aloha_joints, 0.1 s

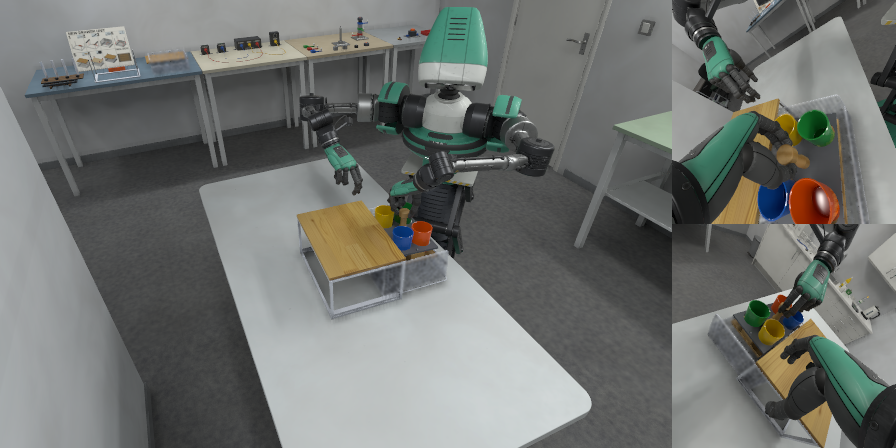R joints 96 67 -77 105 112 -70 -29, 473 -204 216, 2 2 -100, 41 91 2, 70, tips 15 4 124, 23 89 125, 6 89 125, -10 41 66, -22 39 60. L joints 100 24 -86 70 124 -78 -60, 512 0 194, 0 -1 -100, 27 96 -1, 24, tips 15 -25 124, 24 -64 126, 6 -64 125, -10 -43 56, -22 -42 51. Torso joints 294. Base. Camera 1562 269 930, -73 -35 -59, -42 91 -2
[1.738, 0.420, -1.496, 1.226, 2.171, -1.365, -1.054, 0.25, 0.015, -0.025, 0.124, 0.024, -0.064, 0.126, 0.006, -0.064, 0.125, -0.010, -0.043, 0.056, -0.022, -0.042, 0.051, 1.675, 1.177, -1.338, 1.829, 1.948, -1.216, -0.503, 0.73, 0.015, 0.004, 0.124, 0.023, 0.089, 0.125, 0.006, 0.089, 0.125, -0.010, 0.041, 0.066, -0.022, 0.039, 0.060, 0.294, 0.000, 0.000, 0.000]

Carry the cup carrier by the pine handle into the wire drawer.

[1.703, 0.425, -1.500, 1.238, 2.149, -1.338, -1.067, 0.09, 0.017, -0.046, 0.118, 0.022, -0.052, 0.122, 0.006, -0.055, 0.121, -0.010, -0.044, 0.055, -0.021, -0.042, 0.051, 1.676, 1.178, -1.338, 1.832, 1.948, -1.216, -0.501, 0.73, 0.015, 0.003, 0.124, 0.023, 0.089, 0.125, 0.006, 0.089, 0.125, -0.010, 0.041, 0.066, -0.021, 0.039, 0.060, 0.294, 0.000, 0.000, 0.000]
